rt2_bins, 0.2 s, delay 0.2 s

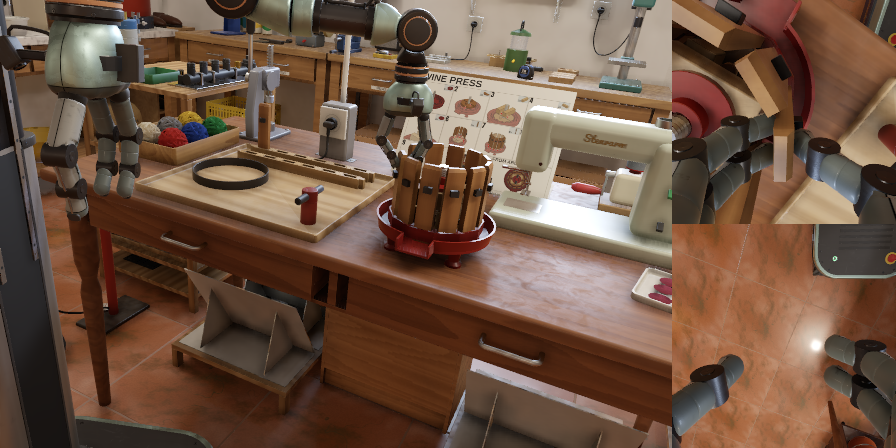R 246 -271 278, 0 -9 -100, -5 99 -9, 54, tips 0 -36 145, 12 35 146, -12 35 146. L 545 278 174, 2 0 -100, -99 -14 -2, 7, tips 0 12 145, 12 -12 146, -12 -11 147. Base. Camera 503 -714 470, -7 91 -41, 99 11 8

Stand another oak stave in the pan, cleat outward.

0 128 128 128 128 128 128 144 128 128 128 128 128 128 128 128 128 127 129 143 128 128 128 232 128 132 129 128 125 129 128 125 129 128 128 128
